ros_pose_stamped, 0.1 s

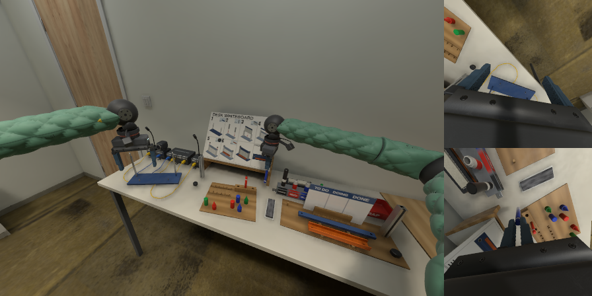R 701 -384 184, 1 0 -100, -70 71 -1, 11. L 716 186 262, 0 0 -100, 0 100 0, 110. Base. Camera 152 -22 581, 88 -21 -44, -23 -97 0
right_pose: {position: {x: 0.7006, y: -0.3842, z: 0.1839}, orientation: {x: -0.379, y: 0.926, z: -0.002, w: 0.002}}
right_gripper: {position: 0.0108}
left_pose: {position: {x: 0.7157, y: 0.1861, z: 0.2618}, orientation: {x: 0.000, y: -1.000, z: -0.001, w: 0.001}}
left_gripper: {position: 0.1100}
base: {forward: 0.0000, left: 0.0000, turn_left: 0.000}

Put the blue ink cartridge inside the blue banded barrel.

right_pose: {position: {x: 0.6816, y: -0.4343, z: 0.2001}, orientation: {x: -0.378, y: 0.926, z: -0.003, w: 0.001}}
right_gripper: {position: 0.0087}
left_pose: {position: {x: 0.7156, y: 0.1856, z: 0.2621}, orientation: {x: 0.001, y: -1.000, z: 0.000, w: 0.001}}
